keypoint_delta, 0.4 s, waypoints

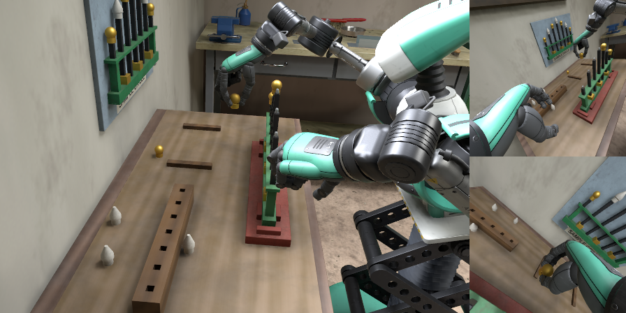R 18 365 954, 0 100 -1, -100 0 -2, 14, tips 15 31 124, 24 59 125, 6 61 125, -10 43 56, -22 42 51. L 121 336 539, 0 90 43, 81 25 -53, 42, tips 15 -18 125, 24 -76 126, 6 -75 125, -10 -40 66, -21 -39 60. Base. Camera 615, 2 48 88, 100 -5 0

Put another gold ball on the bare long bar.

R566449442486500501514501501t501513497i499492498m499494497r500500500l500500500 L500500500503501498496498503t500500500i500500500m500500500r500500500l500500500 B500500500
